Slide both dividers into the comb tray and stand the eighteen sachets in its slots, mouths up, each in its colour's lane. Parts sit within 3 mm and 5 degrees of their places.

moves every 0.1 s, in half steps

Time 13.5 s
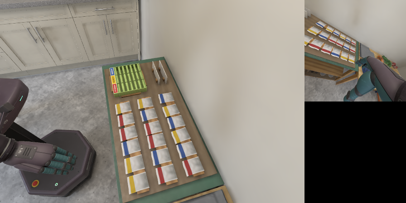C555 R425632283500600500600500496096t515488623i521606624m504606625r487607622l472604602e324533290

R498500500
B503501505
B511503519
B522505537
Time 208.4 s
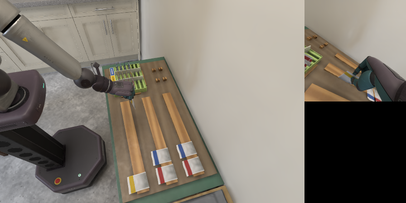C555 R478650364521598504595479521000t515539623i516554625m506545563r490543555l478542551e394532351

R499484647495502520500
R499486647497502518500
R499490647497502518500
R499494647498502516500
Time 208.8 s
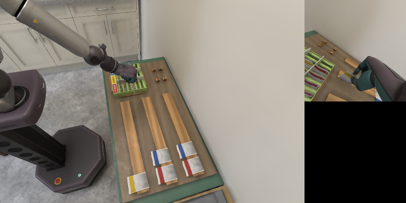C555 R478649384512599502597488520000t515539623i516554625m506545563r490543555l478542551e390533366

R499498647496500514500
R499502647496500512500
R500506645497500510500e489542593
R498510639499500508500e494546586
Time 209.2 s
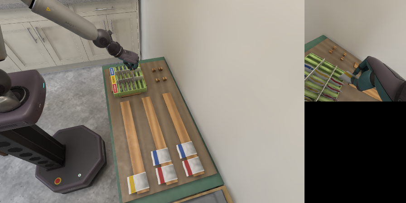C555 R478649411503600500598497520000t515539623i516554625m506545563r490543555l478542551e387538383

R498514627499500506500e495546576
R497514605e497542564
R497512580
R497508548
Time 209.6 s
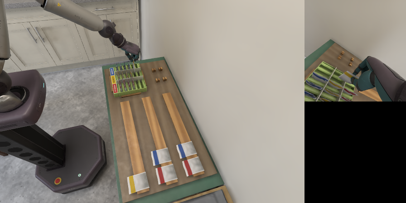C555 R478651429500600499598500520000t515539623i516554625m506545563r490543555l478542551e387545394

hold
hold
hold
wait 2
Rt502506498i502491496
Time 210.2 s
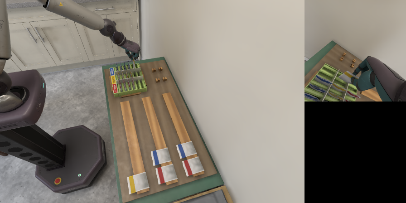C555 R478652433500600500598500520000t515539623i516554625m506545563r490543555l478542551e387546396

R499498494
R499498492
hold
hold
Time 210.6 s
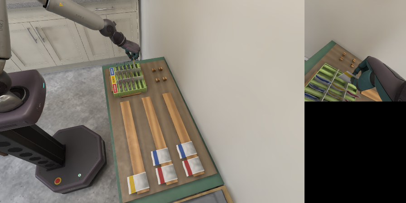C555 R478652432500600500598500520000t516538623i517554625m506545563r490543555l478542551e387546396

hold
hold
R500518498
R500542498
R500568498
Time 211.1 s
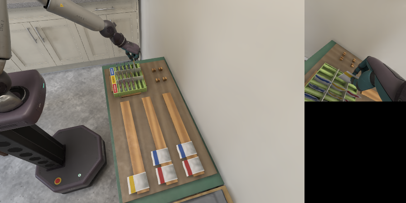C555 R478653432500600500598500520000t516538623i517554625m506545563r490543555l478542551e387547396

R498584498
R498586498500500498500
R498584498
R498572498
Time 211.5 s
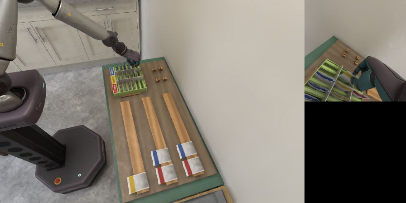C555 R478668432501600499598500520000t516538623i517554625m506545563r490543555l478542551e391554402

R498560498
R498542498
R498528498
R498514498
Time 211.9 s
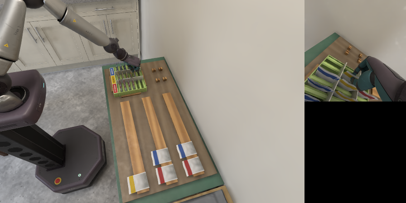C555 R478675432501600499598499520000t516538623i517554625m506545563r490543555l478542551e393560405

hold
hold
hold
Rt499500500i499502500l501500500
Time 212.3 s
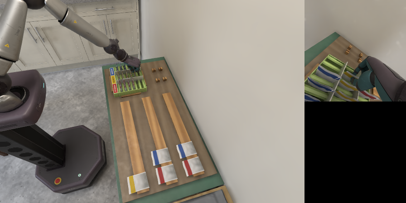C555 R478677432501600500598499520000t516538623i517554625m506545563r490543555l478542551e393560406

Rt500501500
Rt500501500i499502500
Ri499502500
Rt501500500i500502500
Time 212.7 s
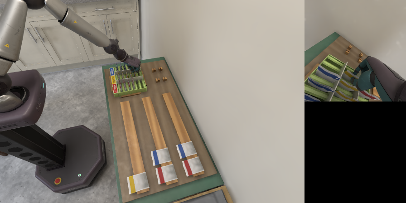C555 R478677432501600500598499520000t516538623i516557625m507545563r490543555l479542551e393560406

Ri500502500
Ri500502500
Ri500502500
Ri501503500
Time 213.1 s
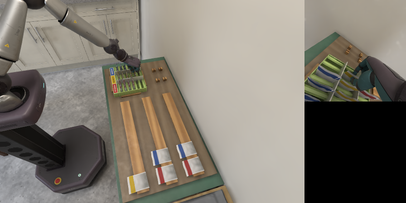C555 R478677432501600500598499520000t517538623i516560625m507545563r490543555l479542551e393560406

hold
Ri501503500
Ri501502500
Ri501502500
Ri501502500
R498490498i501502500
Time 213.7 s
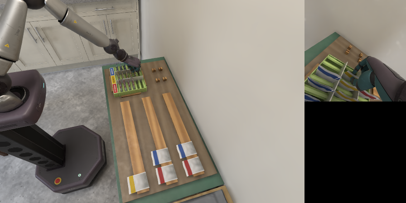C555 R478677432501600500598499520001t517538623i518563625m506545563r490543555l479542551e393560406

R498474498i501503500
R499450496i501503500
R499422490i501503500
R505414464i502504501
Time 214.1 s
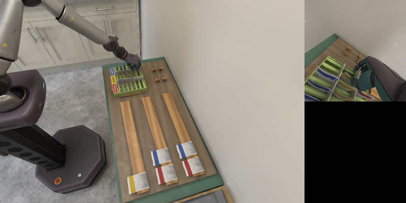C555 R478671432501600500598499520003t517538623i519567625m506545563r490543555l479542551e392556403

R513422425i502504501
R520446388
R525468364
R527482354500500498500
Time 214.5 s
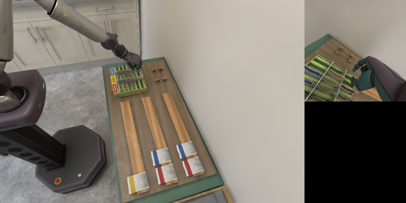C555 R481661418501600500598499520005t517538623i521571626m506545563r490543555l479542551e394547391

R525492352501500496500
R523498352501500492500
R523502352503500490500
R523504352504500486500
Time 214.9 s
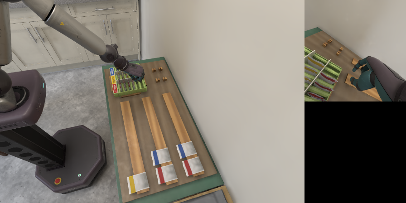C555 R485660397503600500598497520005t517538623i521571626m506545563r490543555l479542551e401542375

R523506350504500484500
R521506351505498482500
R521508351505498480500
R523508352505498478500
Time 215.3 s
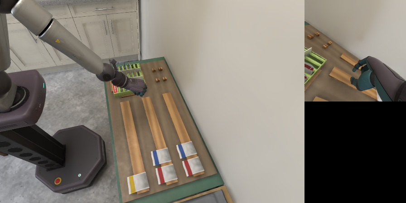C555 R489661371513599502597487520005t517538623i521571626m506545563r490543555l479542551e408540355

R523510352505500478500
R521512351505500478500e527524393
R521516351505500477500
R521518351506498475500
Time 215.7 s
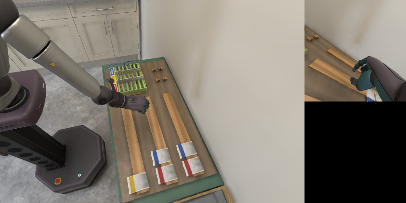C555 R494663348525597505595475520005t517538623i521571626m506545563r490543555l479542551e412544338

R521524353506498473500
R519528355506498471500
R518536357508498469500
R518548359509498467500
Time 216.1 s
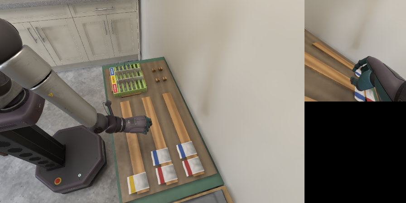C555 R498667325539592508589460520005t517538623i521571626m506545563r490543555l479542551e417552321

R517560365509498463500
R513572377510498461500
R511578396510498459500
R505576422507500465500
